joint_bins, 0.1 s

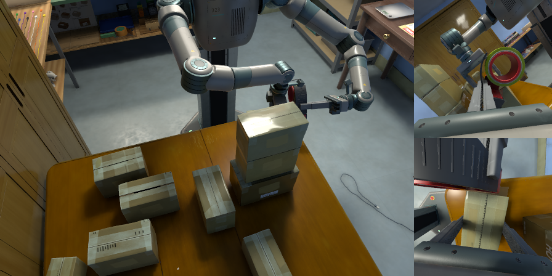R joints 89 2 -103 100 -94 78 -158, 486 106 108, 0 0 -100, 97 -23 0, 104. L joints 33 55 -47 88 -28 77 -130, 506 220 178, -17 -99 -1, -84 15 -52, 3. Torso joints 707. Base. Camera 1307 -359 1085, -63 12 -77, 24 97 -4

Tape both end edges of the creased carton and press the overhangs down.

128 128 128 128 128 128 128 201 132 124 127 122 126 130 130 0 128 128 128 128
